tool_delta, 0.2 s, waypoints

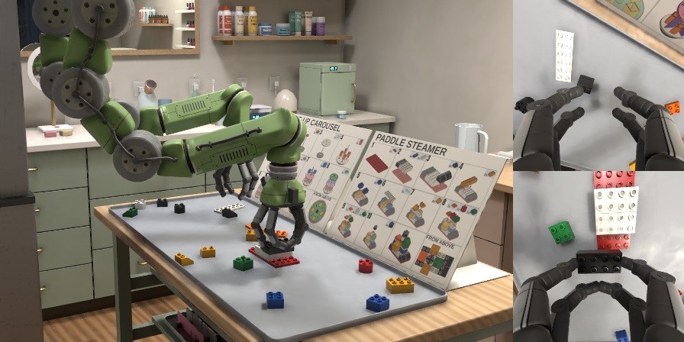R 57 460 1356, 0 100 -1, 88 1 47, 56, tips 18 -35 146, 18 38 146, -18 5 139, -18 -5 139. L -55 447 1762, 0 100 -1, 81 0 -59, 43, tips 18 29 147, 18 -30 146, -18 -30 147, -18 30 147. Base. Camera 1348, 0 21 98, 100 0 0

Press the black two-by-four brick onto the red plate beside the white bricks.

R514524505499500498485t500541484i500443473m500475484r500525484 L500500500500500500501i500500500m500500500r500500500 B500500500
